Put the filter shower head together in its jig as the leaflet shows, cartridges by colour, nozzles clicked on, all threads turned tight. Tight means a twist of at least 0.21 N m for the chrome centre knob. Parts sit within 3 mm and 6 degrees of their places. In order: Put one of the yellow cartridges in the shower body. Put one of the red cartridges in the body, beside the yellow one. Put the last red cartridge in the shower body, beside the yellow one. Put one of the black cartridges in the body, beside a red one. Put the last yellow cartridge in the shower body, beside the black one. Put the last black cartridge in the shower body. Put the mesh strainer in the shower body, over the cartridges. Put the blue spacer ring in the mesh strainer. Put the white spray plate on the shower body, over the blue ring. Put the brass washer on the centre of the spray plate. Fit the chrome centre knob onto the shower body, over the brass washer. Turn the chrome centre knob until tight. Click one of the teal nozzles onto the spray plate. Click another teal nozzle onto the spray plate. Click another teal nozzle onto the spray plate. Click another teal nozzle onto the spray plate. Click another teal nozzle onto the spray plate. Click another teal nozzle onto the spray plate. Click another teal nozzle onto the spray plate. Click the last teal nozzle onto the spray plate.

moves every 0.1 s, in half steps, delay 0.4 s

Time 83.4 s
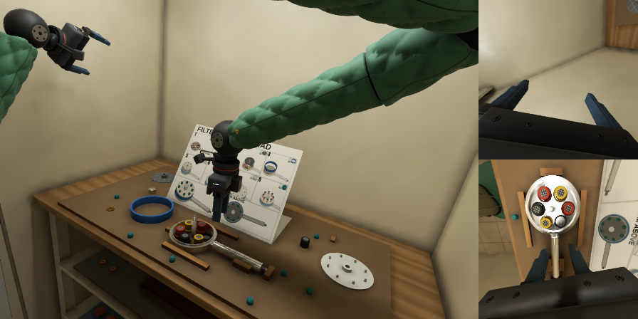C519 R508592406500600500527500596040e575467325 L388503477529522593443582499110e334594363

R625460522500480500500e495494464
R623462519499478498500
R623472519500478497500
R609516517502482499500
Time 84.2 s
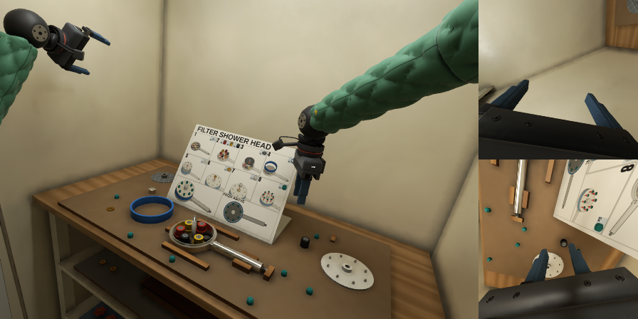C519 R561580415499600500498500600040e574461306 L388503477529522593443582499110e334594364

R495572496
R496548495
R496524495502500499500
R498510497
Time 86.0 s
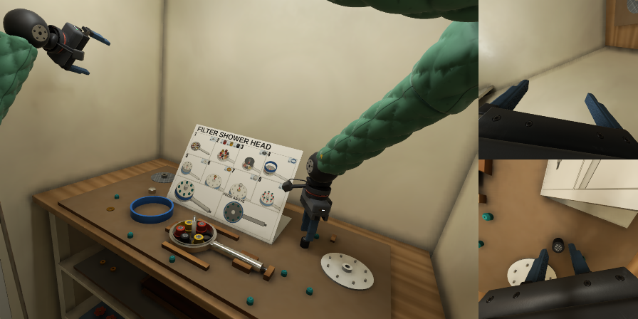C519 R567608416500600500495500600040e575466323 L388503477529522593443582499110e334594364

hold
R498500497
hold
R498496497500500500481
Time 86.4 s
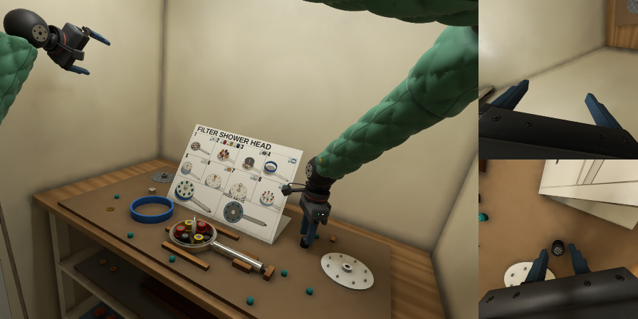C519 R567612416500600500495500600040e575468326 L388503477529522593443582499110e334594364

hold
hold
hold
hold
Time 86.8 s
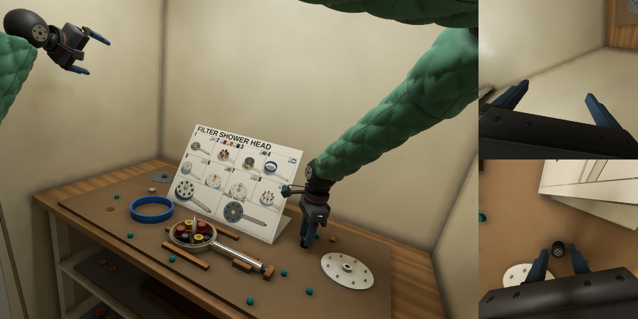C519 R567613416500600500495500600040e575468326 L388503477529522593443582499110e334594364

R499498498500500500496
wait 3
R499482498
R499462498
R498430497e499492463 Le505498504
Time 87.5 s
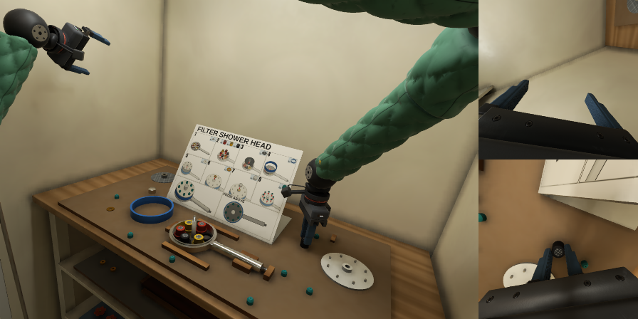C519 R567613416500600500495500600025e575468327 L388503477529522593443582499110e334594364

R493400498e499486446
R486380495e497486437
R473384491500496500500e493484442
R448412485500476500500e495490461
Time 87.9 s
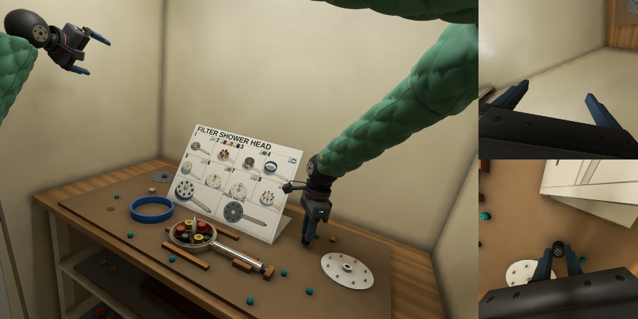C519 R568606416500600500495500600025e575466321 L388503477529522593443582499110e334594364

R424454480500454500500e497494480
R403492476500438500500e501496504
R388518470498434501500e503502520
R382528472498432501500e505506539
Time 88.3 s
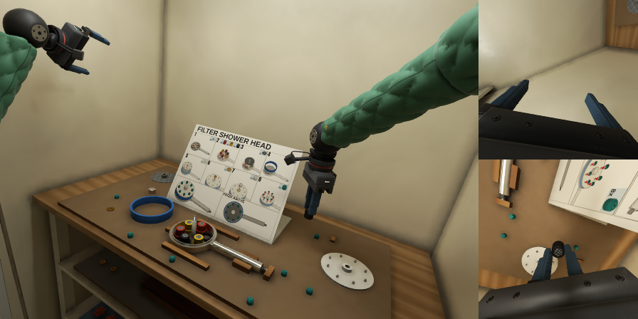C519 R562584414500600500488500599025e574462307 L387503477529521593443582499110e333594363

R378536473500430500500e506512551
R378536483500432500500e508518567
R379540490500434500500e507526581
R380542501500434500500
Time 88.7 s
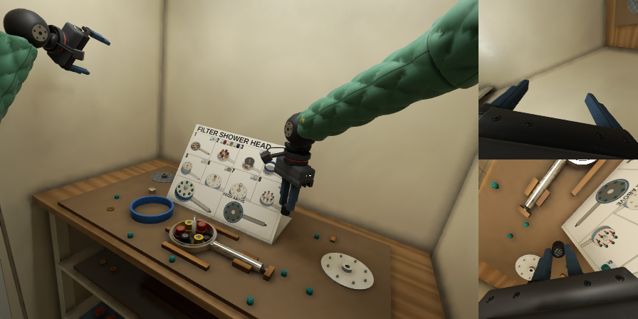C519 R540586409500600500445500583025e574462309 L388503477529522593443582499110e333594363

R382544510498436501500
R392542517498440501500
R404540516501446502500
R432534510501460502500
